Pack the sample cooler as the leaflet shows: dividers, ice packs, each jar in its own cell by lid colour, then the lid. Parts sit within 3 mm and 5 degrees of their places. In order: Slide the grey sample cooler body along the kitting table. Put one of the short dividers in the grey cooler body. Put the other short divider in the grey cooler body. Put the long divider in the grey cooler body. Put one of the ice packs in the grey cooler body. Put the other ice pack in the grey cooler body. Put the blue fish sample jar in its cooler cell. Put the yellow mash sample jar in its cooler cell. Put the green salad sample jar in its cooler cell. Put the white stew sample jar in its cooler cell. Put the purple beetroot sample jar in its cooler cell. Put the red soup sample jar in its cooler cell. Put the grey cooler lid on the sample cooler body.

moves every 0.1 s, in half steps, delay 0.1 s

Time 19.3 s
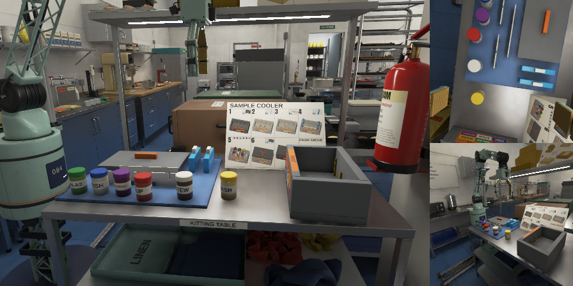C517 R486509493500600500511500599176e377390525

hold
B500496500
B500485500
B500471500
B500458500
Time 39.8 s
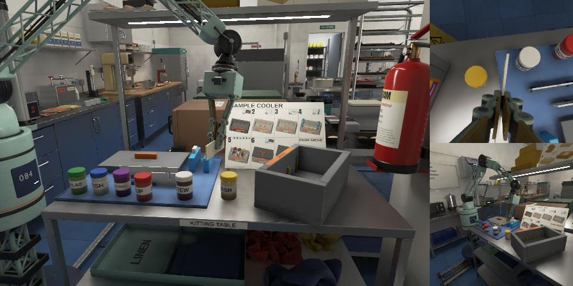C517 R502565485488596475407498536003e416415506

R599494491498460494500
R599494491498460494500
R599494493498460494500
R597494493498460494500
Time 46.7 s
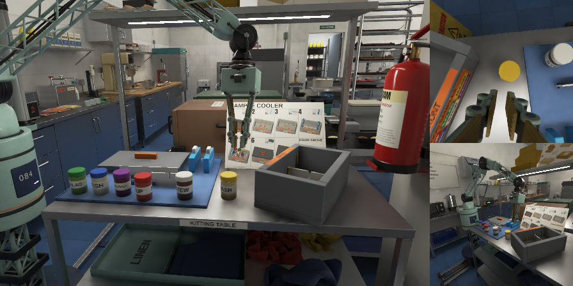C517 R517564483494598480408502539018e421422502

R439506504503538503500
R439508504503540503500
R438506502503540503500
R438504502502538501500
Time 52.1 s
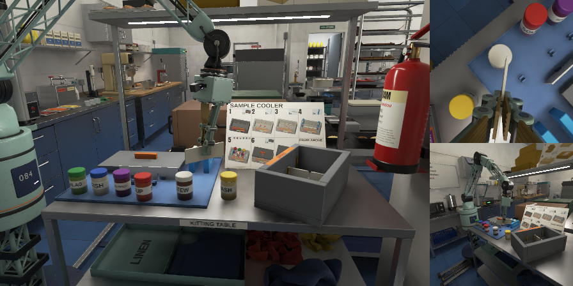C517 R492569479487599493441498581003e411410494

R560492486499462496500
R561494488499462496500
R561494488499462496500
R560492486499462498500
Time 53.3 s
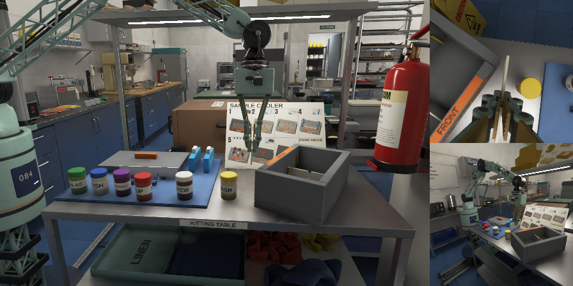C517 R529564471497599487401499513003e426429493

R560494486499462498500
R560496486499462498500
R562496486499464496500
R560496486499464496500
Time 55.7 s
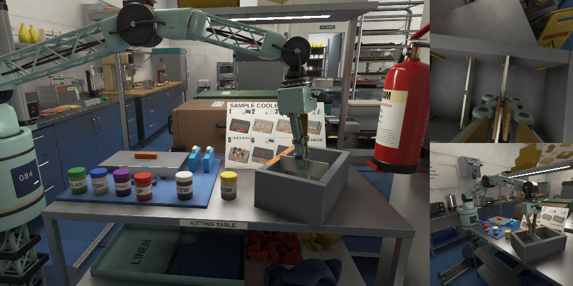C517 R569577463512599491442500419003e444471485

R500536500
R500544500
R500548500
R500550500
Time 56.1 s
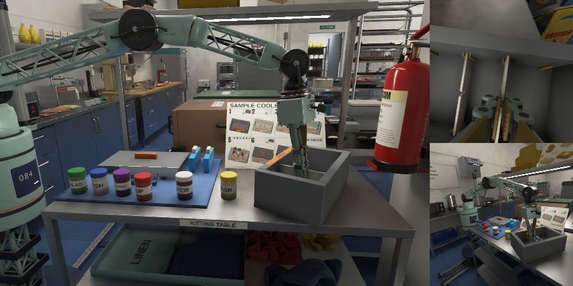C517 R568584463512599491442499418003e445474485

R500542500
R500524500
R500506500
hold
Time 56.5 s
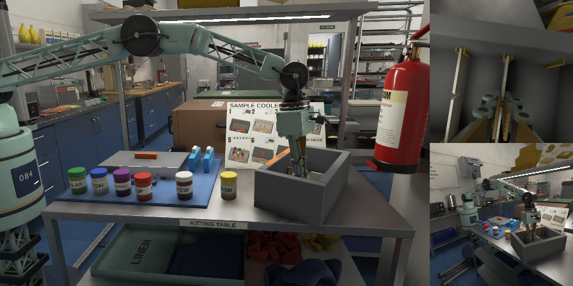C517 R568593463512599491442499418003e446478485

hold
R500500500500500500512
hold
hold
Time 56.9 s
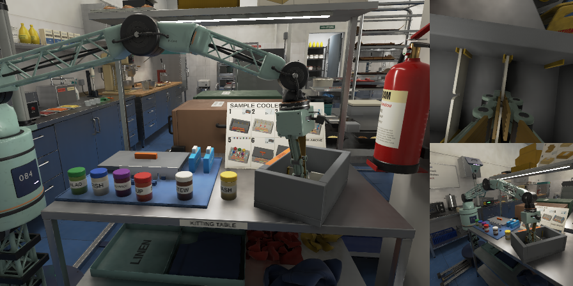C517 R568593463512599491442500418005e445478485

hold
hold
hold
R498468501
R494434502500502500500
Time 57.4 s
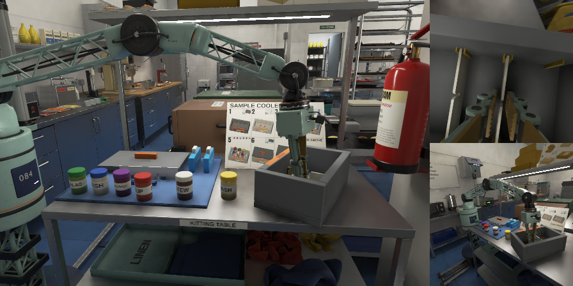C517 R568593463512599491442500418018e445478485

R485408504499508498500
R475410509500514500500
R462414512500522500500
R448418516498530501500
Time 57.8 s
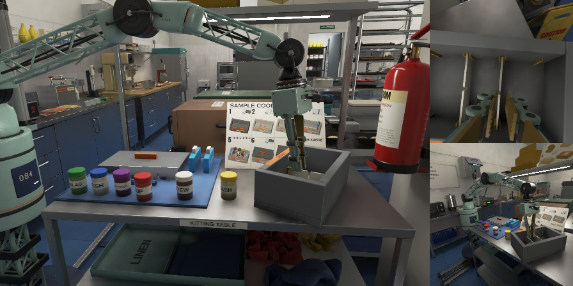C517 R565575464513599490436500423018e441463486

R437436521498536501500
R435454521498538501500
R433470522496538501500
R433478520497538503500
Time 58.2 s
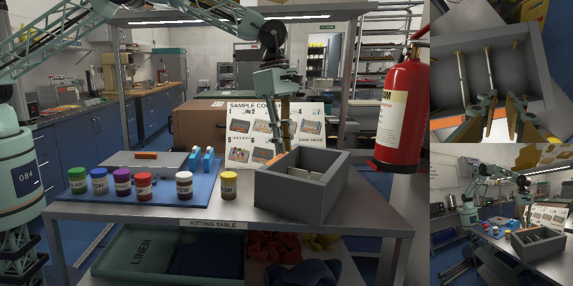C517 R552562468513598485419502442018e432441491

R433488522497538503500
R435496519497538503500
R433500522497538503500
R433502522497540505500
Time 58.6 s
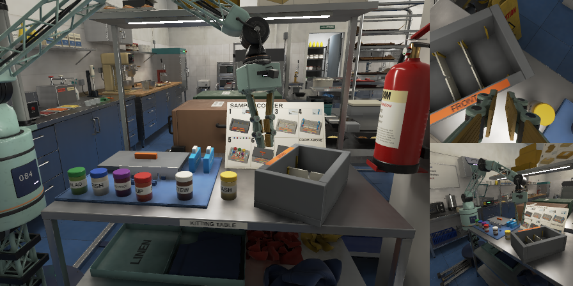C517 R537560472509598480406502467018e424427496

R433504520497540505500
R435506519497538505500
R435508521495538503500
R433508522495538503500
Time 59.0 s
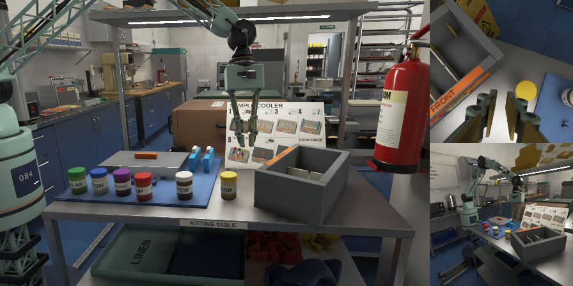C517 R523561476503597477400502494018e419419500

R433508522497540505500
R433504520497540505500
R435506521497538505500
R433508522498538507500
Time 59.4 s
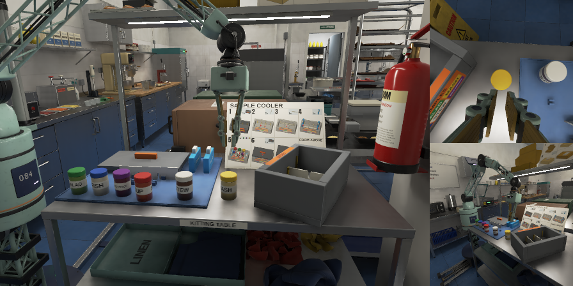C517 R509562481496596474403502523018e415414504

R433506520498540507500
R435508519498540507500
R435508521498540507500
R433508522498538507500
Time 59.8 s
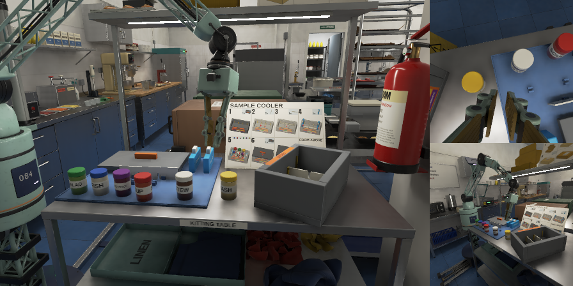C517 R495563485487596474413502549018e412410506

R433506522498538507500
R433506522498540507500
R435508521498540507500
R433508522500540506500
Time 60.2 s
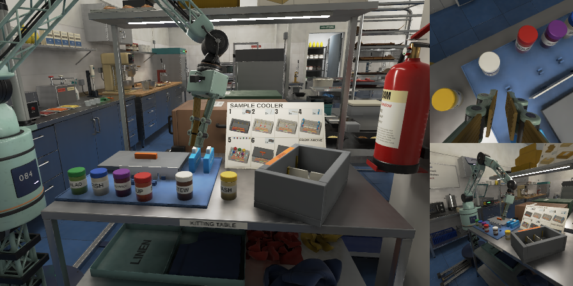C517 R481564489478595477430502571018e410407508

R433506522500538506500
R433506520500538506500
R435508521500540506500
R435508521502540508500
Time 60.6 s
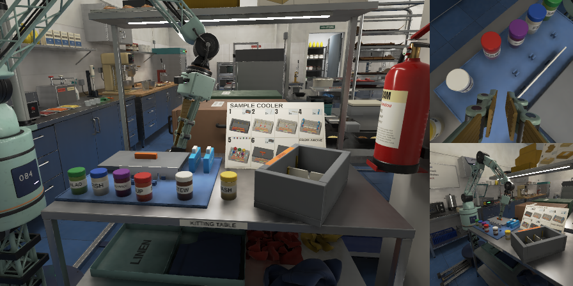C517 R466566494471594482452502588018e407404508

R435510521502540508500
R433510522502540508500
R433512522502540506500
R435514521502538506500
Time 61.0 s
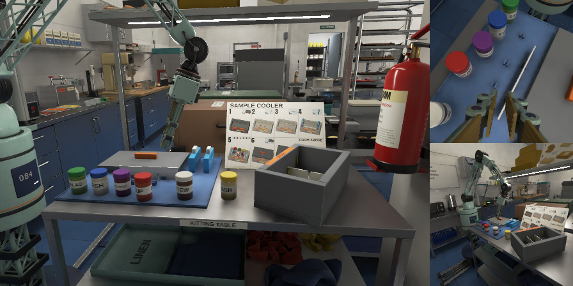C517 R452567498464593492480501598018e404401506

R435518521502538508500
R441522520502536508500
R452526515503530505500
R468526511503520503500
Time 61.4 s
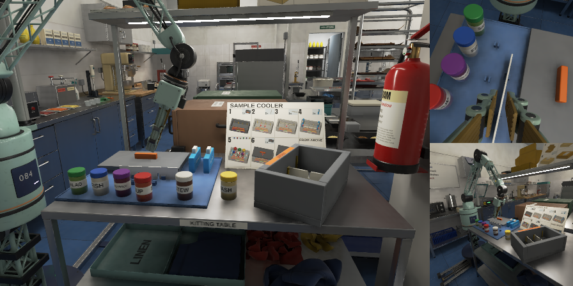C517 R439571502461592501506501600018e402399504

R485518504503510503500
R496508501
hold
hold
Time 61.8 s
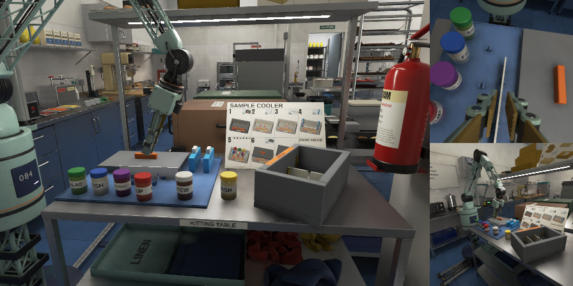C517 R436575503460591505512500599018e403400502

R500522500
R498544501
R501560502
R500558500
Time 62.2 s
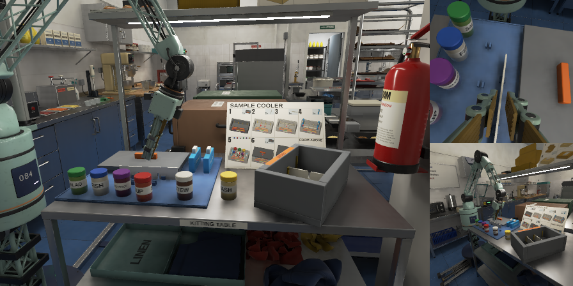C517 R436581503459591505512500599018e405403502

R500560500
R500558500
R500550500
R500538500
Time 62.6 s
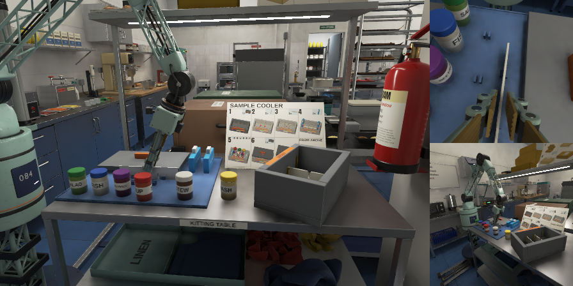C517 R436593503458591505512500599018e413412501

R500520500
hold
hold
R500500500499500498482
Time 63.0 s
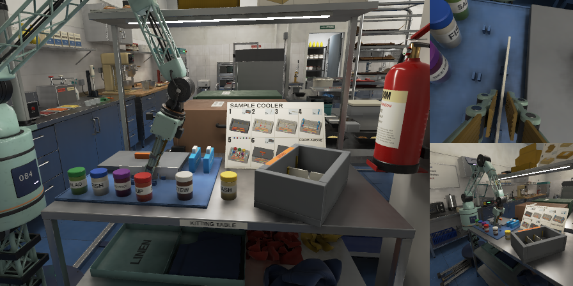C517 R436597503459591505512500599018e416415501

hold
hold
hold
hold
